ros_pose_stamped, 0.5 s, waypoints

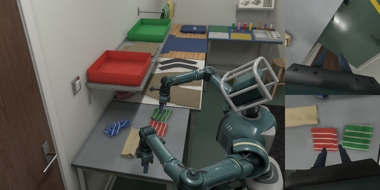R 517 -294 128, 16 6 -98, 17 -98 -3, 38. L 497 236 141, 7 4 -100, -44 90 0, 39. Base. Camera 261 1128 1095, 22 -83 -51, -97 -24 -3
right_pose: {position: {x: 0.5165, y: -0.2936, z: 0.1278}, orientation: {x: -0.993, y: -0.085, z: -0.085, w: 0.021}}
right_gripper: {position: 0.0381}
left_pose: {position: {x: 0.4974, y: 0.2359, z: 0.1406}, orientation: {x: -0.223, y: 0.974, z: 0.012, w: 0.040}}
left_gripper: {position: 0.0389}
base: {forward: 0.0000, left: 0.0000, turn_left: 0.000}

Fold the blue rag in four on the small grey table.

right_pose: {position: {x: 0.5184, y: -0.2915, z: 0.1313}, orientation: {x: -0.992, y: -0.089, z: -0.094, w: 0.009}}
right_gripper: {position: 0.0411}
left_pose: {position: {x: 0.4974, y: 0.2358, z: 0.1407}, orientation: {x: -0.223, y: 0.974, z: 0.012, w: 0.041}}
base: {forward: 0.0001, left: -0.0002, turn_left: 0.000}
